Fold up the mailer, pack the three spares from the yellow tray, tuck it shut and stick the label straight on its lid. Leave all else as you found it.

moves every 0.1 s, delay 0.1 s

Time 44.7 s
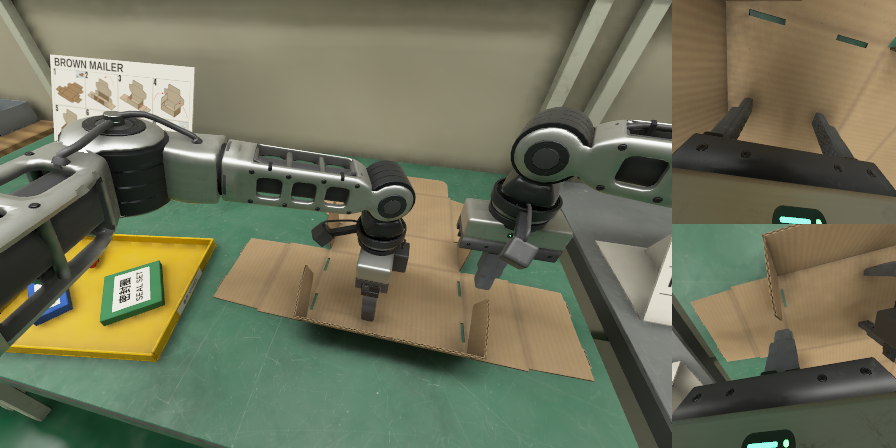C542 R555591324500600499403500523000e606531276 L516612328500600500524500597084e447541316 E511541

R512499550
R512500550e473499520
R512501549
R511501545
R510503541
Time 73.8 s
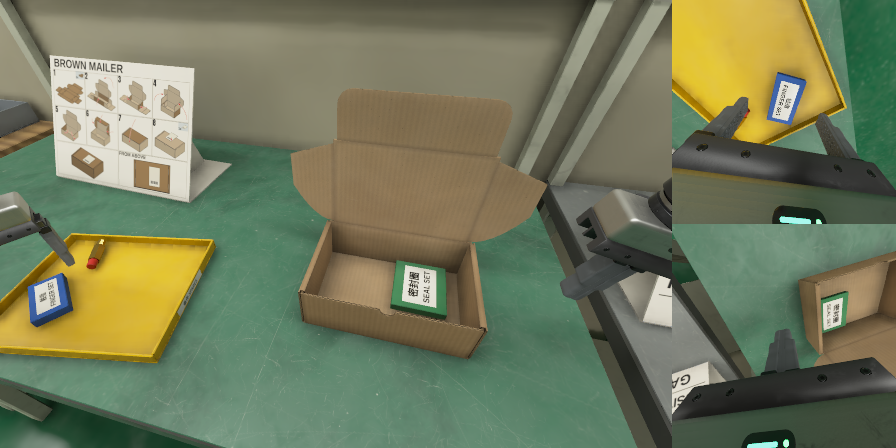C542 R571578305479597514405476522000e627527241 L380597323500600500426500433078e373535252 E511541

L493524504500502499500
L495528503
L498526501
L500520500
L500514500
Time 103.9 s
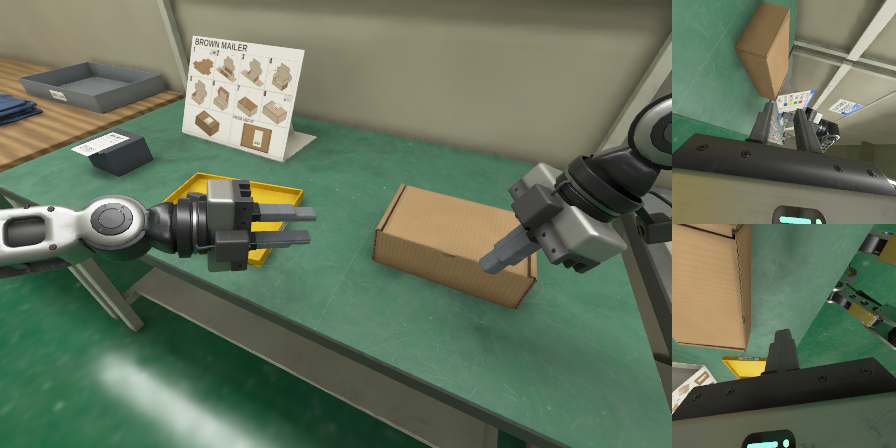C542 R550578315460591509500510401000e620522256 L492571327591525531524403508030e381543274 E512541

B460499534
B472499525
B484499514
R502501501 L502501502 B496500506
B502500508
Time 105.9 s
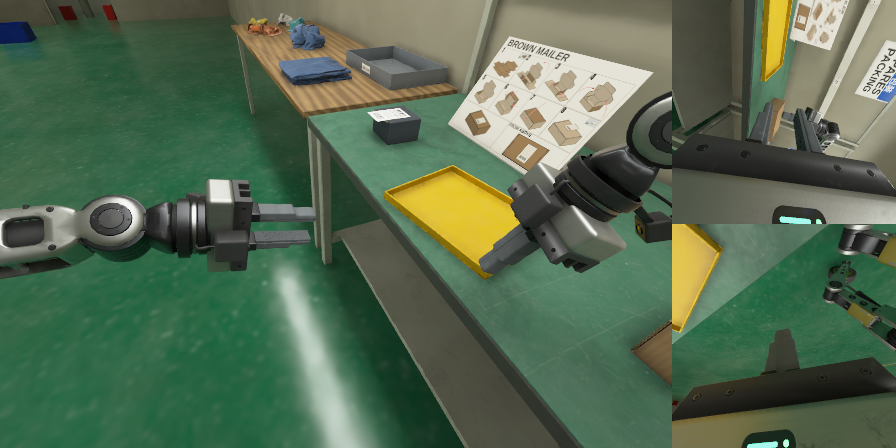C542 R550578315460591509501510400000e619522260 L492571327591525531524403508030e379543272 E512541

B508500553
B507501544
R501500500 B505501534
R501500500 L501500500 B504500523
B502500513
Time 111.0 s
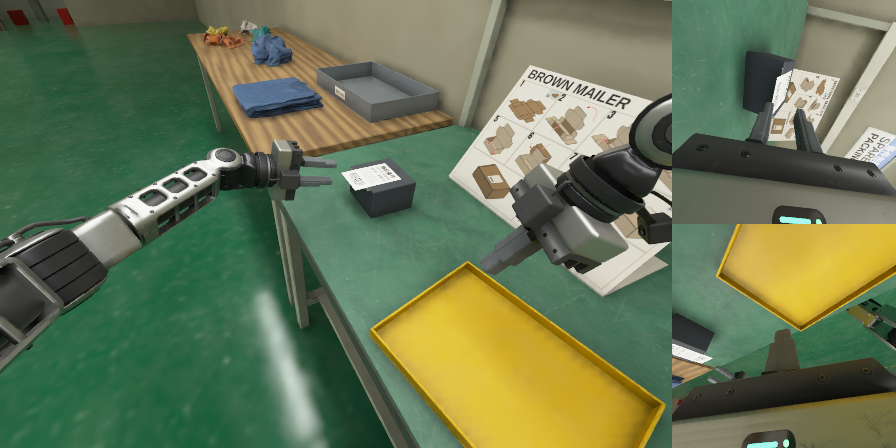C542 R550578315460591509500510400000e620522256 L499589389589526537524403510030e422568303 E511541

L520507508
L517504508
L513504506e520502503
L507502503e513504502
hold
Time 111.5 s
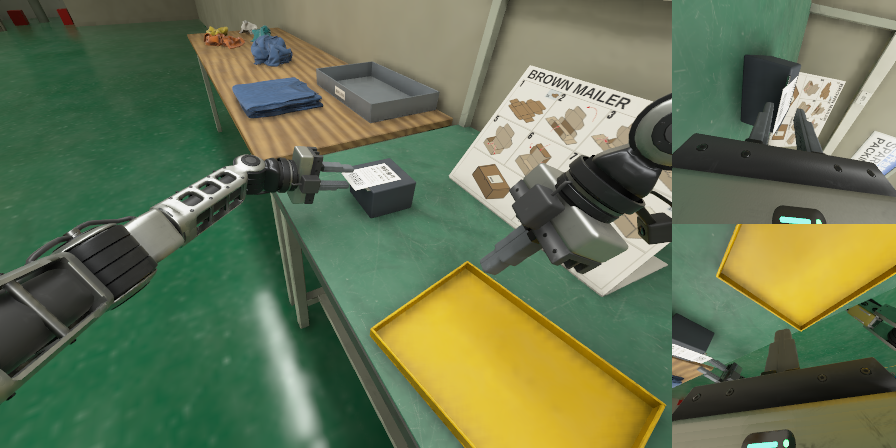C542 R550578315460591509500510400000e620522256 L508594394589526537524403510030e435569306 E511541

hold
hold
hold
L500500500500500500470
hold
hold
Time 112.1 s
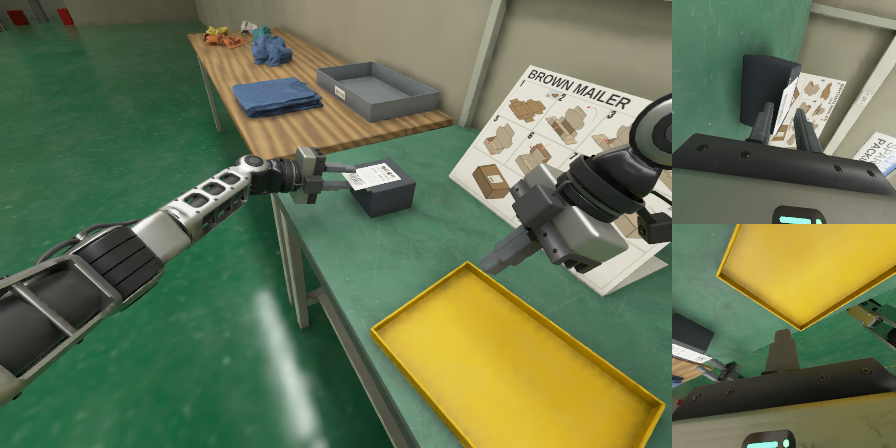C542 R550578315460591509500510400000e620522256 L509594394589526537524403510006e436570306 E511541

hold
hold
L500502500500500501500
L499498500
L493480498
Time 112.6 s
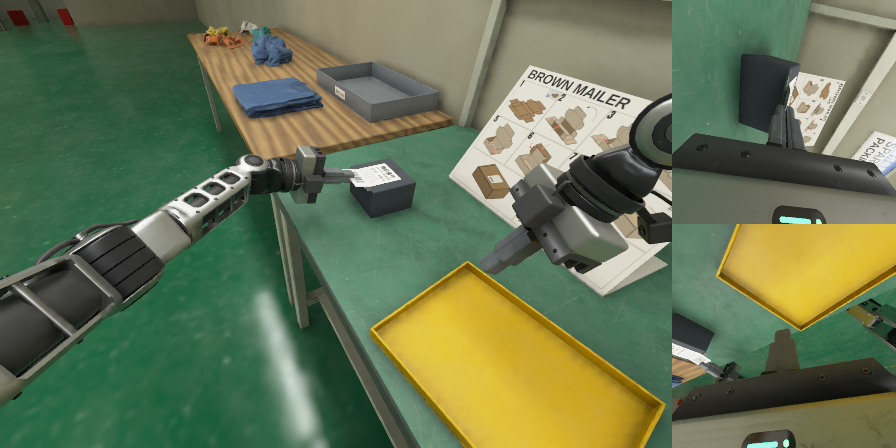C542 R550578315460591509500510401000e620522256 L509593394589525537523403510000e436570306 E511541

L484459494
L471457488
L463468484e454489488
L456480480e453492482
L455487477500500499500e456495477
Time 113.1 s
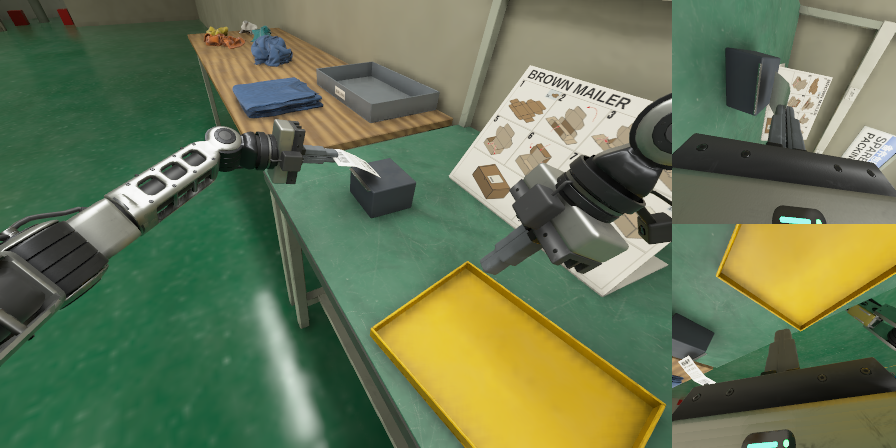C542 R550578315460591509500510400000e620522256 L498577389589526538525404510000e418565303 E511541

L468492473500495500500
L485495471500490500500
L498497476500491500500
L503498484500493499500
L506499488500494499500
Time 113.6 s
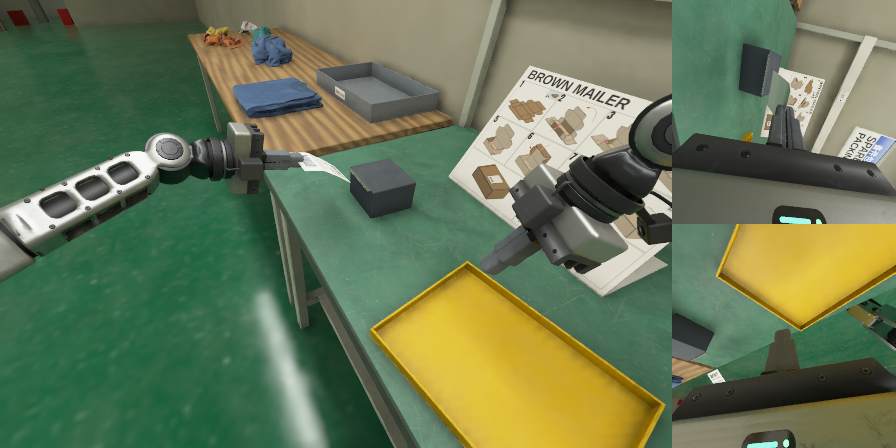C542 R550578315460591509500510400000e620522256 L484573375584527548523404513000e397561290 E511541

L506500488500494500500
L505500489500493501500
L505500488500494500500
L506500487499495499500
L507500488499496499500e498505496
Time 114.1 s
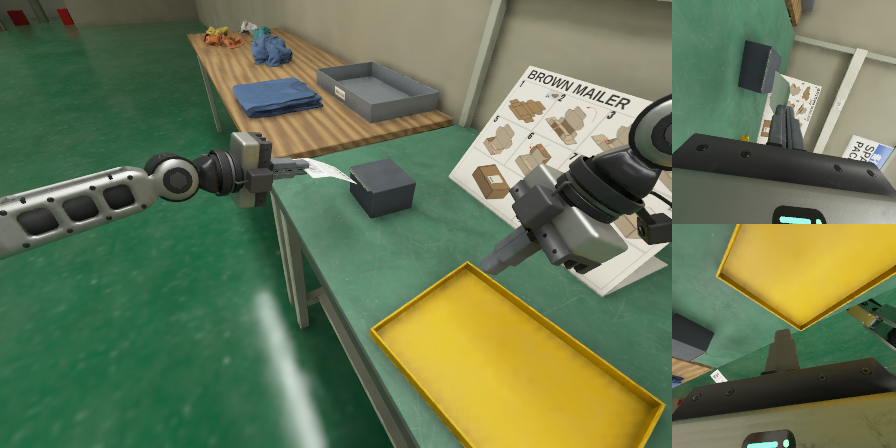C542 R550578315460591509500510400000e620522256 L487573369577526558522403515000e392553288 E511541

L506499490500495500500e501514495
L505499491500494500500
L505500491500494500500
L505500491500495500500
L506500490500494500500
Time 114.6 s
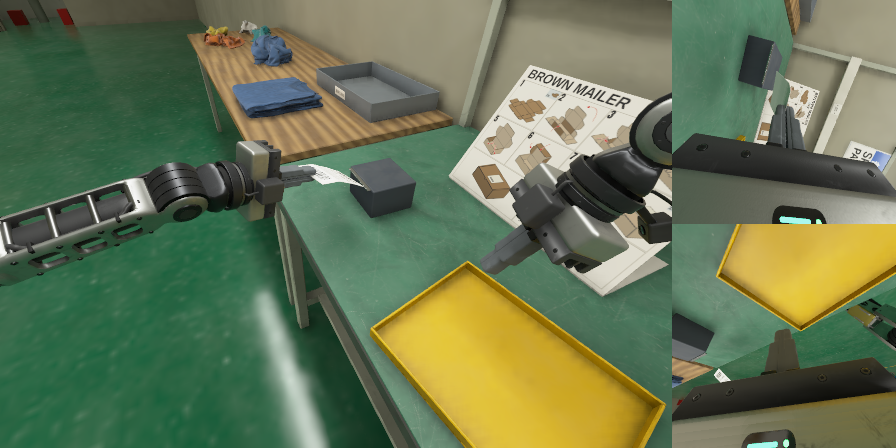C542 R550578315460591509500510400000e620522256 L490572363571526565520403517000e392561285 E511541

L511500481500489500500
L516500470500484500500e528548489
L518498466500481500500
L518498466501480500500
L518499465501480500500
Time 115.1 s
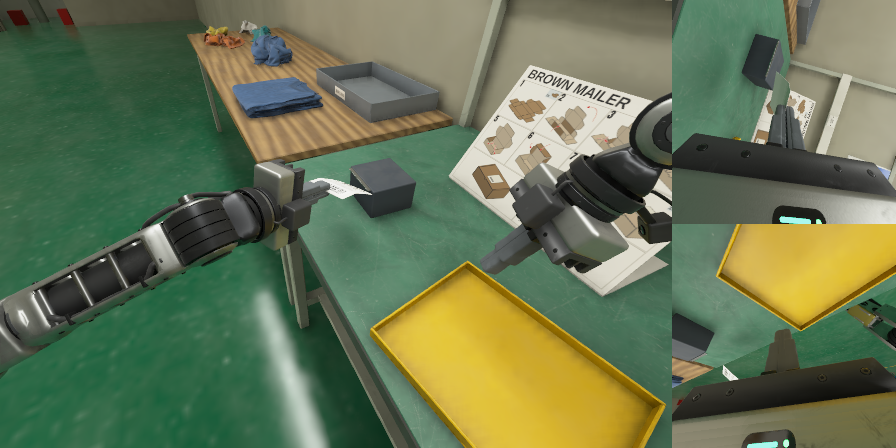C542 R550578315460591509500510400000e620522256 L498572348551526582514404522000e409585279 E511541

L519499464500481500500
L520499464500481500500
L519499465500482501500
L513499477500488501500
L506500492
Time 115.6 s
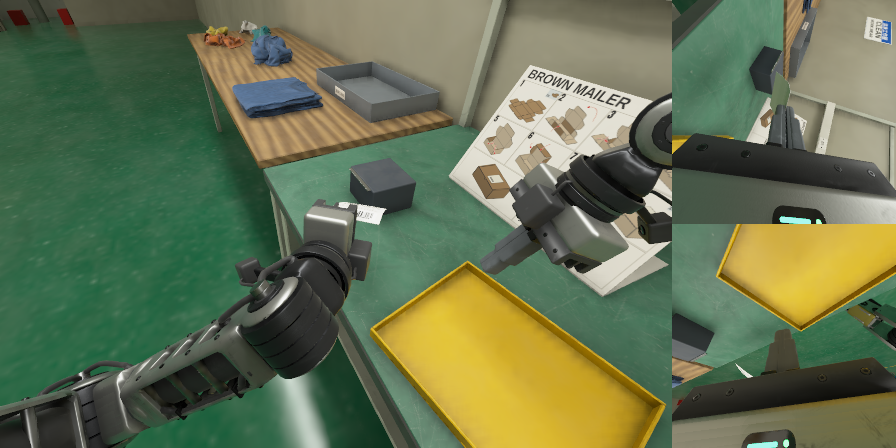C542 R550578315460591509500510400000e620522256 L507571330520526594505403525000e439600275 E512541

L502501499
hold
hold
hold
B497500501
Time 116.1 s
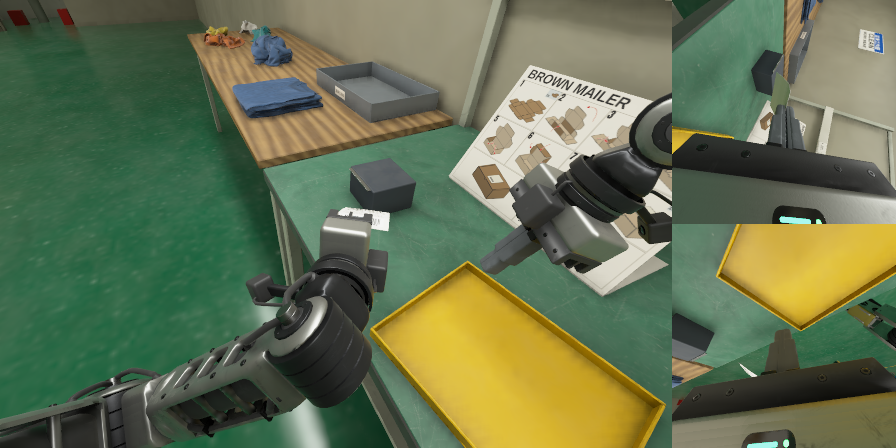C542 R550578315460591509500510400000e620522256 L508571329518526595505403525000e440600275 E511541

B490500506
B479500513
B467499520
R499499499 L499499499 B456499526
B448499531
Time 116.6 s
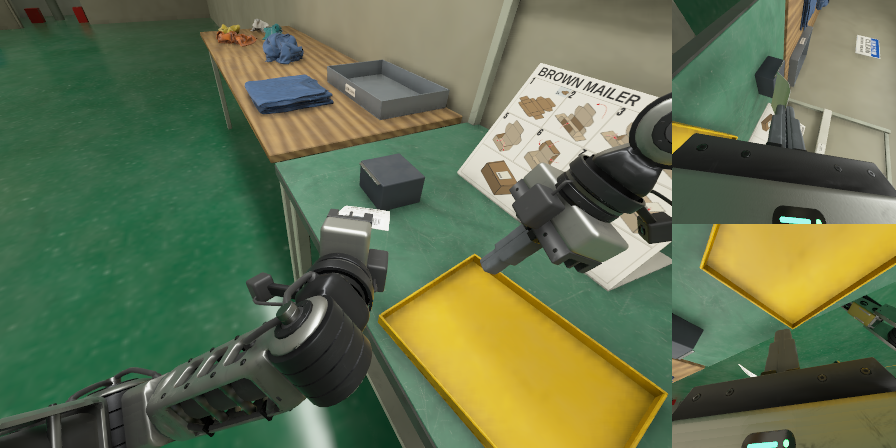C542 R550578315460591509500510400000e620522256 L508571329519526595505403525000e440600274 E511541

B442498535
B438498538
L500500499 B437498538
B437498538
B440498536
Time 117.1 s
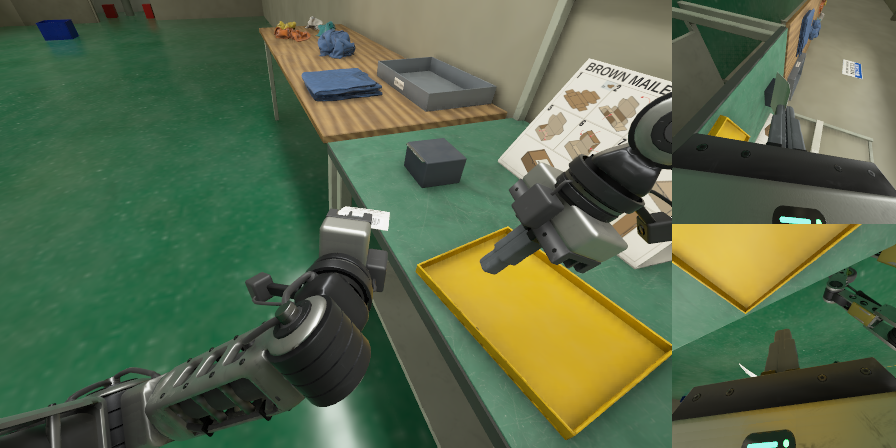C542 R550578315460591509500510400000e619522255 L508571329519526595505403525000e438600270 E512541

B446498533
B453498529
B462499524
B472499517
L501501501 B484500510
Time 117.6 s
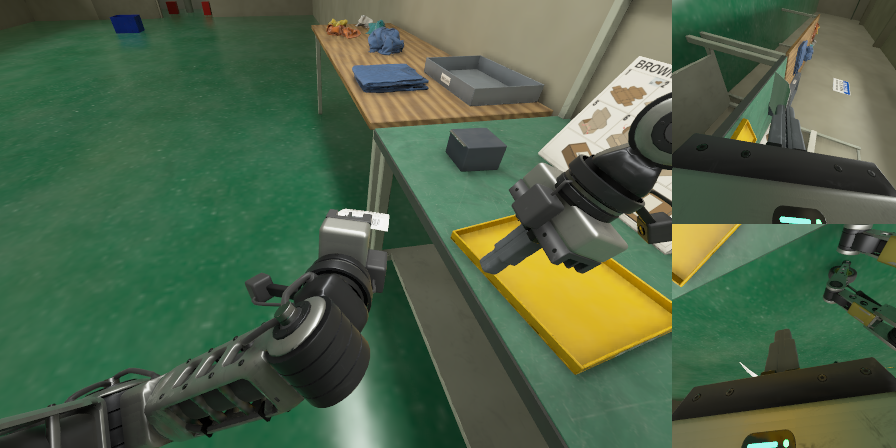C542 R550578315460591509500510401000e620522256 L508571329519526595505403525000e439600274 E512541

R501501501 B494500502
B497500492
L500500501 B494500479
B488501467
R501499498 L501499499 B483501456
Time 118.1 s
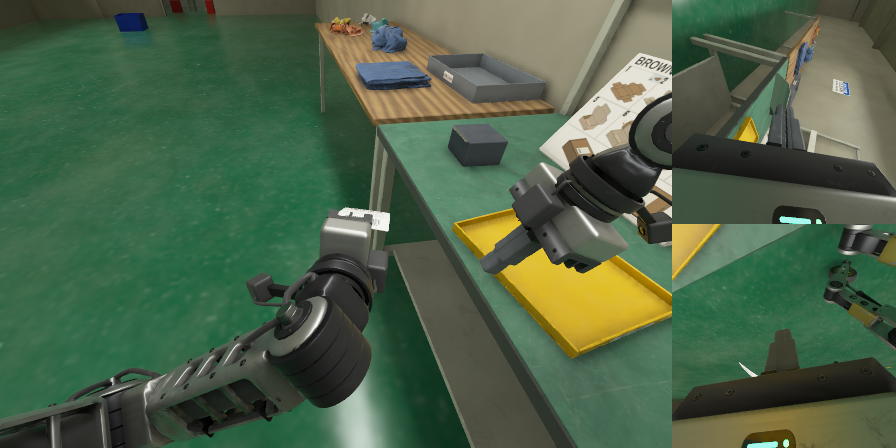C542 R550578315460591509500510400000e620522253 L508571329519526595505403525000e440600275 E512541

B480501446
B478501437
B475501431
R500500500 B474502428
B473502426
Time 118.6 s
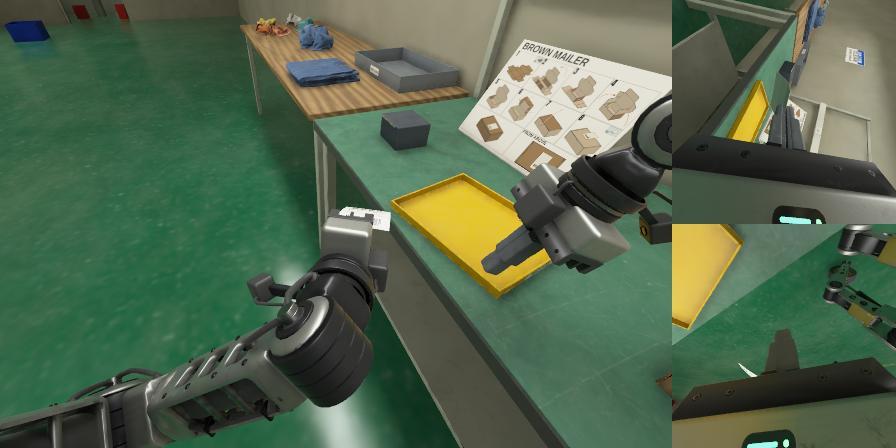C542 R550578314460591509500510400000e621522251 L508571329519526595505403525000e441600275 E511541

L500500500 B474502426
B475502429
B477501434
B479501441
B482501449
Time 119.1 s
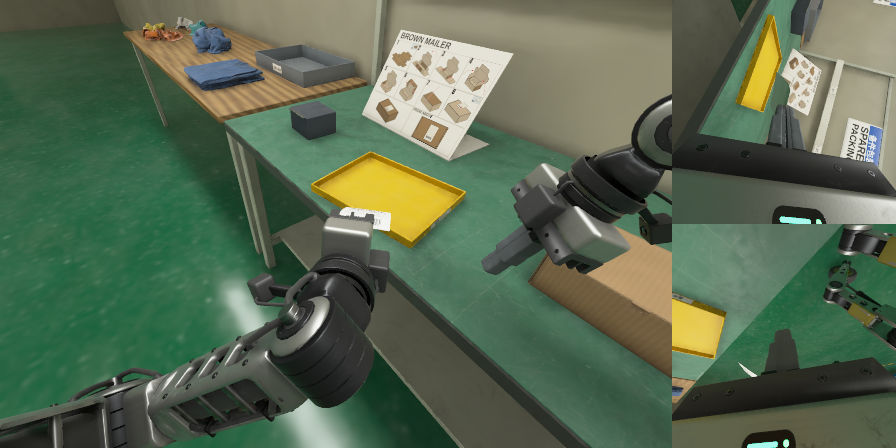C542 R551578315460591509500510401000e620522256 L508571329519526595505403525000e440600275 E511541

B485501459
L499500501 B490500471
B494500484
R499501501 L499501501 B500500492
B508500489
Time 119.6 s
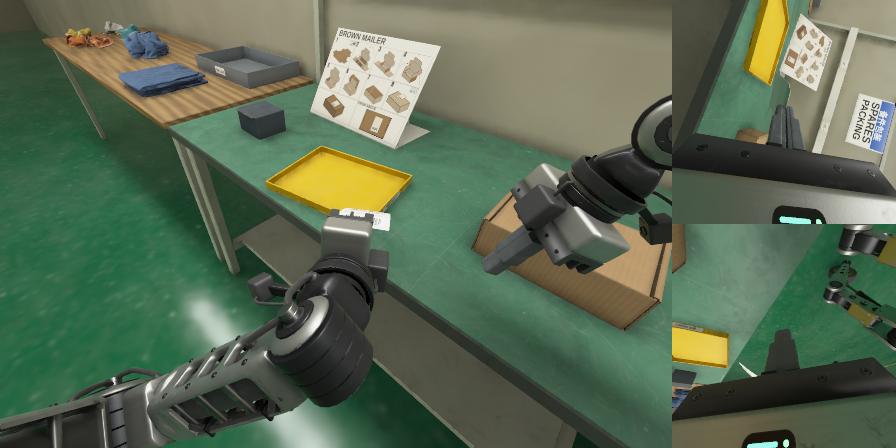C542 R551578315460591509500510401000e620522256 L508571329519526595505403525000e440600275 E511541

B517500475
B526499460
L501500501 B534498447
R501500501 B540497438
L501500500 B543497432
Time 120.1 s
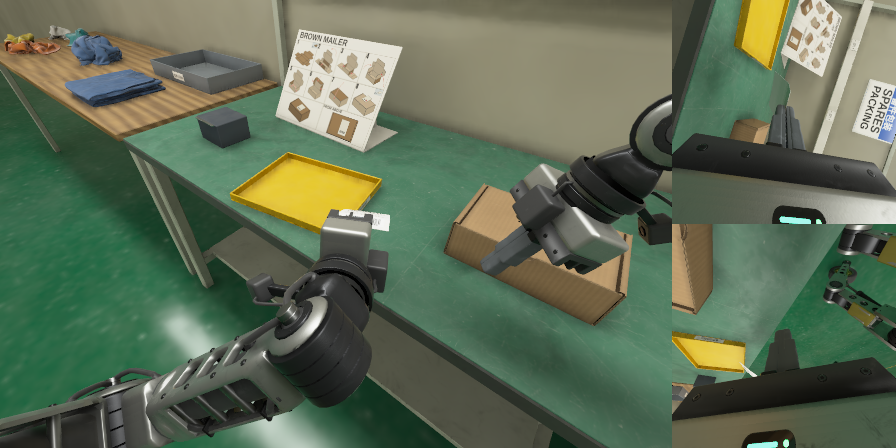C542 R550578315460591509500510401000e622522255 L508571329519526595505403525000e442600279 E512541

R501500500 B545497430
L501500500 B544497431
B541498435
B536498443
B530499454
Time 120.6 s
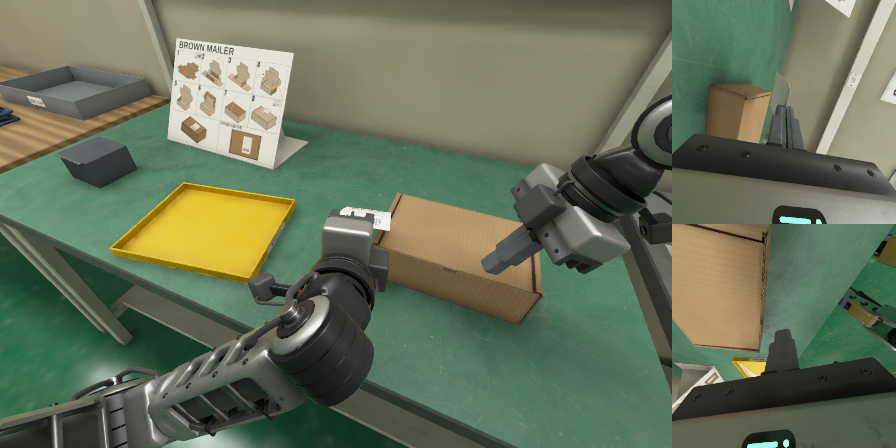C542 R551578315460591509500510400000e620522256 L508571329519526595505403525000e440600275 E511541

B521499467
L499499499 B511500482
R499499499 L498499498
hold
hold
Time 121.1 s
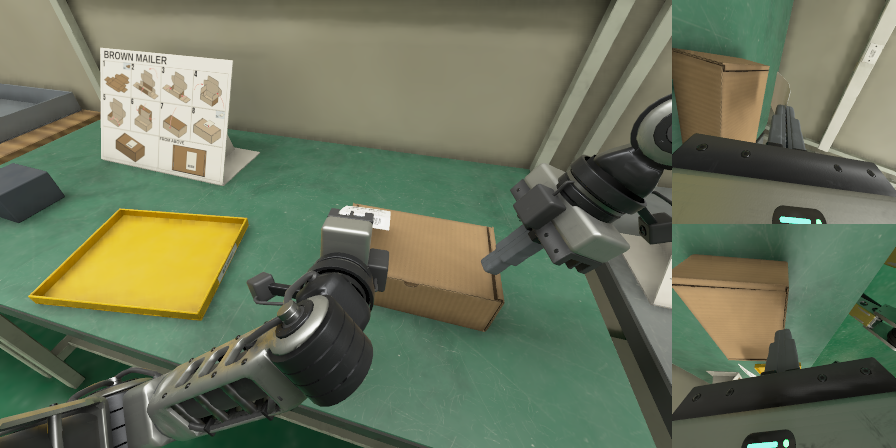C542 R550578315460591509500510400000e620522256 L508571329519526595505403525000e440600275 E511541

hold
hold
R499500500
hold
hold
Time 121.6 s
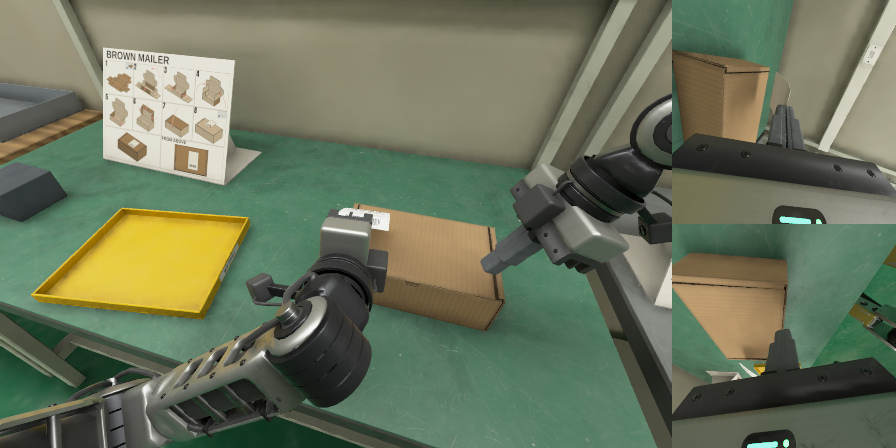C542 R550578315460591509500510400000e620522256 L508571329519526595505403525000e440600275 E512541

hold
L521503500500502500500
L542506499500503500500
L550506499500503500500
R499501503 L549508500500504500500
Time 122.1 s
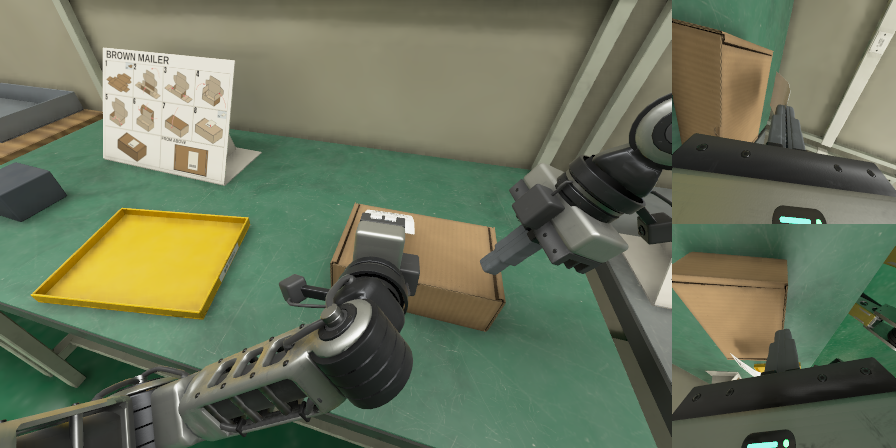C542 R550578315460591509500510400000e620522256 L522573329522526594506403525000e451600276 E511541

R494505517500501500500 L544516504500504499500
R488511532 L536524508500504499500
R485514538500501500500 L519528504
R485514539501502500500 L504527497
R484511542e474505530 L503522489
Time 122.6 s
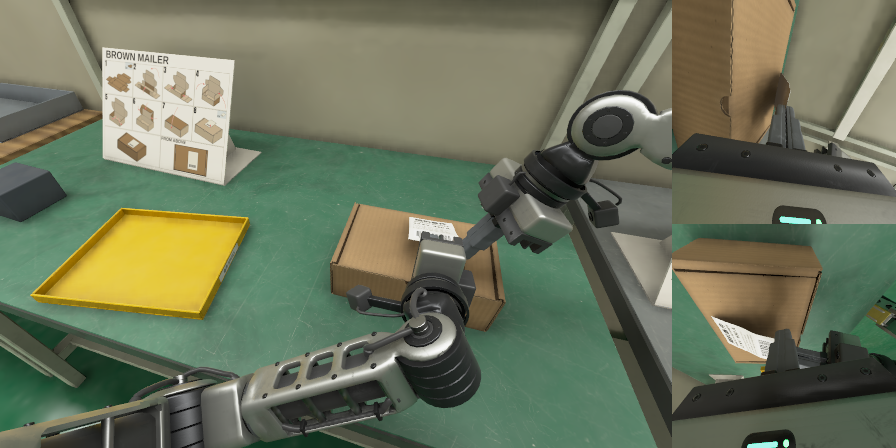C542 R545584329461592509498509400000e612525269 L536586332524525594507403524000e457600274 E511541

R485511541502502500500e473505528 L503515487
R492506528e484503515 L501511491
hold
hold
R501499501501501500500
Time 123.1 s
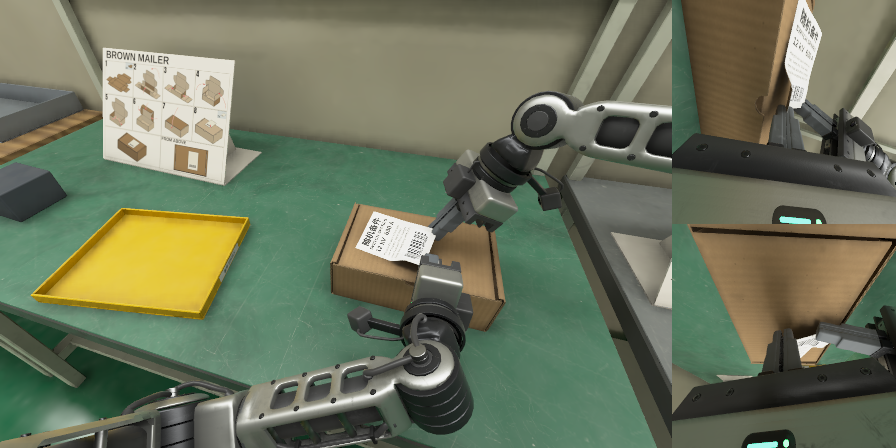C542 R540587340461592510497510401003e604527277 L537590329526525593507403524000e456601272 E512541

R501498502 L498501500
R500494502 L497498500
R499489503 L497494500
R498483504 L495488500
R496479504 L494483501e501496508
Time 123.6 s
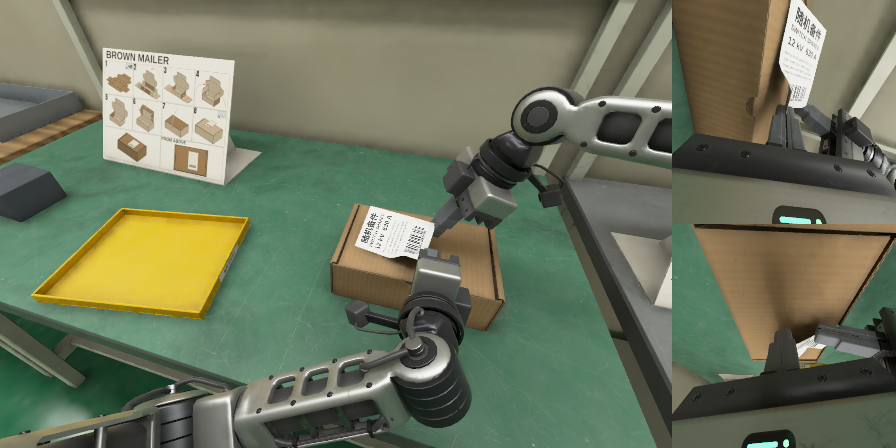C542 R540585340461592511496510401000e603526277 L537587329527525593507403524000e455601273 E511541

R494474506 L493479502
R494471506 L492476503
R495473505 L493477502
R496476504 L494481501
R499485503 L497490499
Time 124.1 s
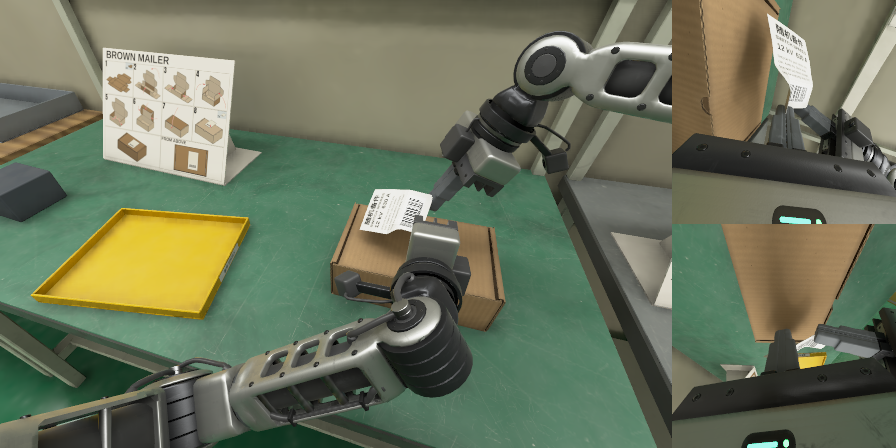C542 R536572342461592511497510401000e600520279 L533573331527525593507403524000e457598278 E511541

hold
hold
hold
hold
hold
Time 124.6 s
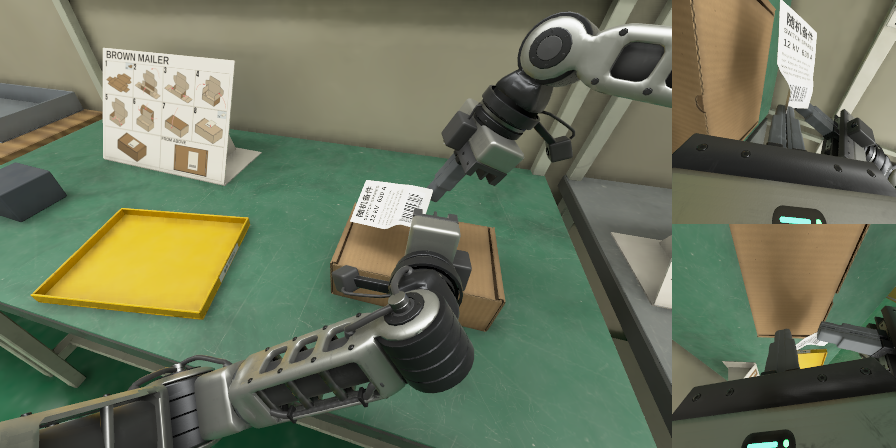C542 R536570343461591511496511401000e600520278 L533573331527525593507403524000e457598278 E511541

R510500501507502499500e511496490
R521500502514504498500e523495479 L499499501499501500500
R525500500516504498500e526497475 L499498503498508499500
R523500499516504498500e525500474 L499499505498515498500
R521501495517504498500e524501472 L498499505498517497500
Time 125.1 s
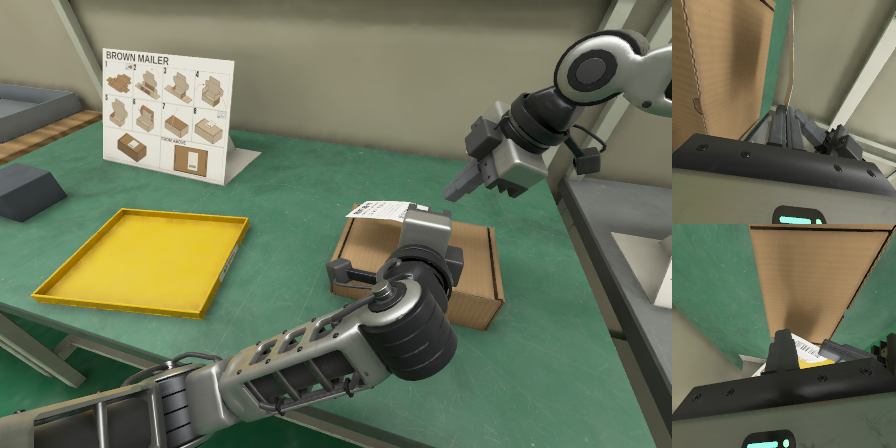C542 R545570343464588531492530405000e608518271 L532573332534527590508404526000e455598279 E511541

R520500490517504498500e524501469 L498498505497518497500
R518500486516504499500e522504469 L498498505497518497500
R514500484516504498500e519505470 L498498505497518497500
R509500485516504498500e515506474 L498498505497519496500
R503500488516504498500 L498498505497519496500
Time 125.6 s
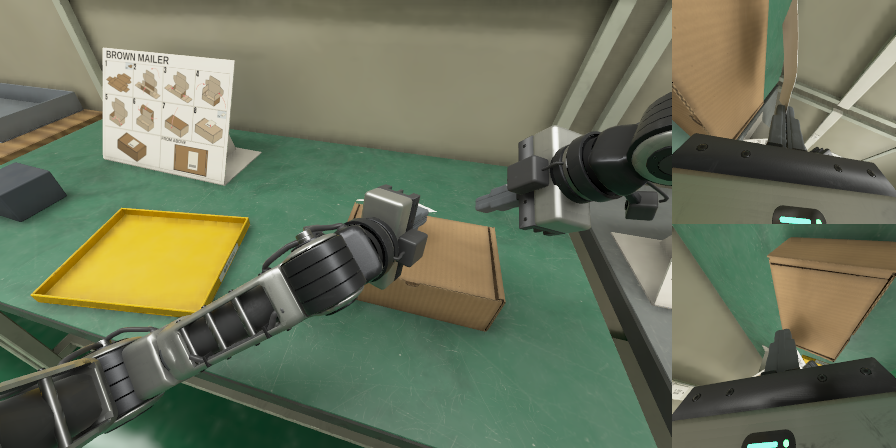C542 R554570337471575560486559420000e620520255 L532571335564528571511405527000e437594284 E511541

R496501492516504498500 L498499505497518497500
R490501495516504498500 L498499504497518497500
R483500499516504498500 L498499505497518497500
R478499501516504498500 L498499505497518497500
R479499503515504498500 L498499504497516497500e477461518
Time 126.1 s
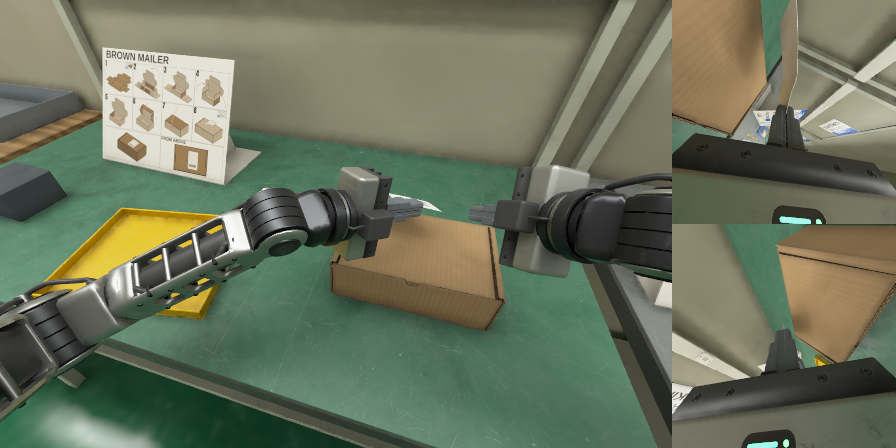C542 R548570333479551583483582445000e622529254 L530571338588526540515405528000e417577294 E511541

R482499502514503499500 L499499503497515498500e481458518
R482499502513503499500 L498499503498512498500
R479500502514504498500 L498499503e495480508
R479499502514503498500
R488499501509502499500
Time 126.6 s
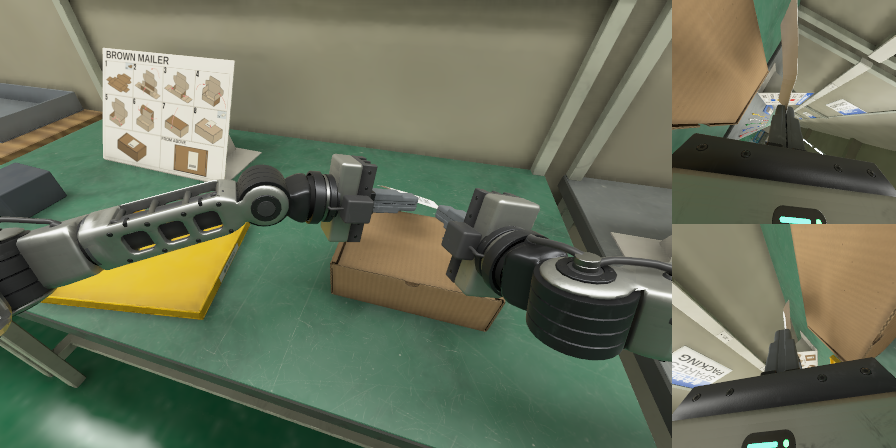C542 R537570334485531594483593467000e615537265 L530570339594524525517405528000e411564299 E511541

hold
hold
R500500500
R499501500499501502524
R498502501498504507500
